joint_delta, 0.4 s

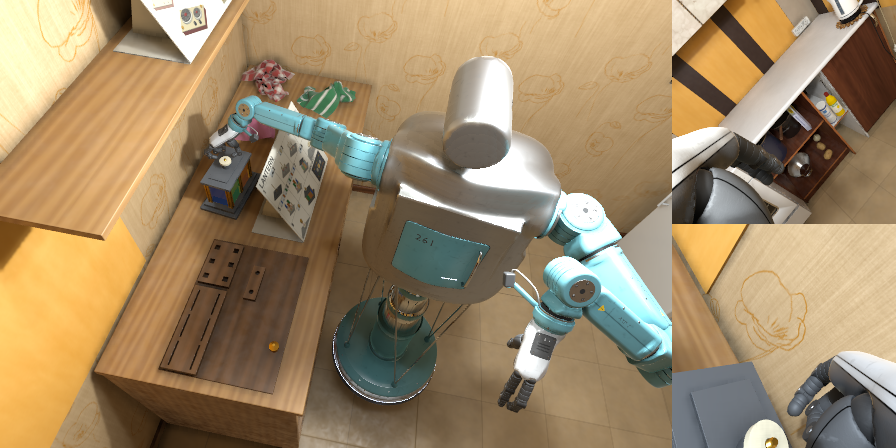R joints -49 24 93 63 73 -60 -42, -144 -748 186, 0 -1 -100, 53 -85 0, 29, tips 16 16 108, 17 77 108, 7 44 66. L joints 80 43 -50 137 66 -115 76, 376 171 473, 0 0 -100, -100 0 0, 96, tips 15 12 123, 21 -106 124, 4 -106 125. Torso joints 463. Base. Camera 722 -114 1271, -56 -14 -82, -33 94 7

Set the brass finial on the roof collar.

R491504503504501489511502t500498501i499502500m500500508 B500500500
